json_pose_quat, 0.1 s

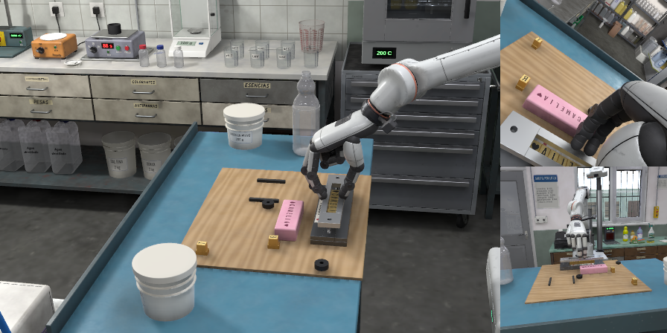R 536 -49 79, 2 0 -100, 100 -2 2, 25, tips 19 45 176, 33 88 177, 8 93 178, -15 61 80, -32 59 73. Base. Camera 359 1329 795, 23 -87 -43, -97 -24 -4
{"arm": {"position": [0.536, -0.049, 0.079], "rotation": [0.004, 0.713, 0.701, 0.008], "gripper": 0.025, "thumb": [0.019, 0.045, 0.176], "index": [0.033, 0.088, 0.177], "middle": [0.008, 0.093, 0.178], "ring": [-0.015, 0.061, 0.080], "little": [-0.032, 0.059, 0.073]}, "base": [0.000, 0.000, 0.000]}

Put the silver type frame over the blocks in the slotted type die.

{"arm": {"position": [0.536, -0.049, 0.078], "rotation": [0.005, 0.714, 0.701, 0.008], "gripper": 0.010, "thumb": [0.025, 0.078, 0.163], "index": [0.031, 0.074, 0.172], "middle": [0.008, 0.076, 0.171], "ring": [-0.015, 0.061, 0.081], "little": [-0.031, 0.059, 0.074]}}
